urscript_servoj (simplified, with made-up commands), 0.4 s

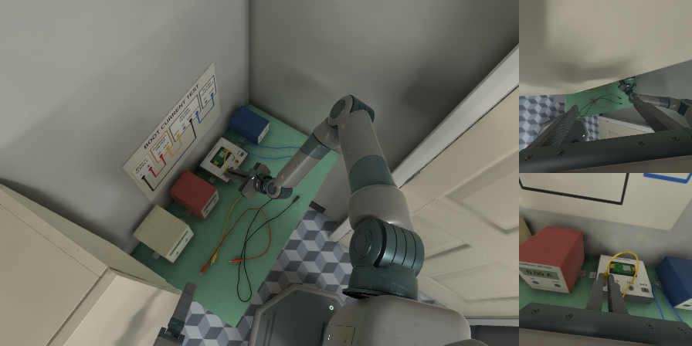R joints 21 70 -81 103 -32 -53 -54, 493 -550 74, 78 -28 -57, -34 -94 0, 10. L joints 118 30 -118 132 -93 25 -88, 452 -47 480, 7 -65 -76, -21 -75 62, 128. Torso joints 910. Base. Camera 301 -71 1311, 6 -38 -92, -98 -22 3
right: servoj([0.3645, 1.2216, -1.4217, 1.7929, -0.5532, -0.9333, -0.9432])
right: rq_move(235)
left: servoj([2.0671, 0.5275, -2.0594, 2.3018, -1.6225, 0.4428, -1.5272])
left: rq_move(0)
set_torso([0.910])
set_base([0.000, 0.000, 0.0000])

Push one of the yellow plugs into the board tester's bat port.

right: servoj([0.3525, 1.1902, -1.4214, 1.7453, -0.5764, -0.9232, -0.9221])
right: rq_move(255)
left: servoj([2.0669, 0.5271, -2.0594, 2.3010, -1.6216, 0.4428, -1.5282])
set_base([0.000, 0.000, -0.0002])
